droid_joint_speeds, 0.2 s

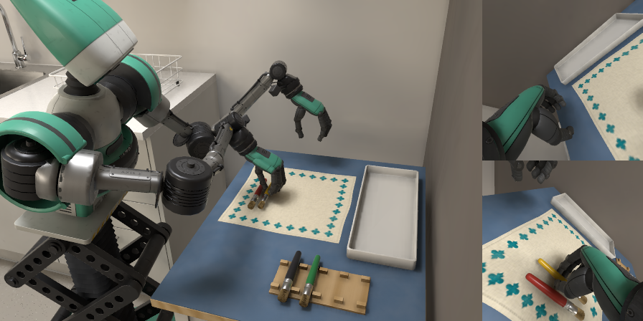R joints 84 -12 -92 80 37 -92 95, 449 208 26, 0 0 -100, 100 -5 0, 10, tips 16 32 125, 21 58 126, 4 57 126, -13 53 122, -27 53 109. L joints 38 24 15 102 31 -100 -16, 553 377 111, -1 0 -100, -98 18 1, 44, tips 15 -18 124, 21 -76 125, 4 -76 125, -12 -77 122, -28 -79 109. Torso joints 204. Base. Camera 605 -842 705, -19 85 -49, 98 19 -6

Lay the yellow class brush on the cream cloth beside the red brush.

[-0.06, -0.01, -0.05, -0.05, -0.05, 0.06, 0.02, 1.00, 0.000, 0.000, 0.000, 0.000, 0.000, 0.000, 0.000, 0.000, 0.000, 0.000, 0.000, 0.000, 0.000, 0.000, 0.000, 0.00, 0.00, -0.01, 0.00, 0.00, 0.00, 0.00, 0.54, 0.000, 0.000, 0.000, 0.000, 0.000, 0.000, 0.000, 0.000, 0.000, 0.000, 0.000, 0.000, 0.000, 0.000, 0.000, 0.000, 0.000, 0.000, 0.00]
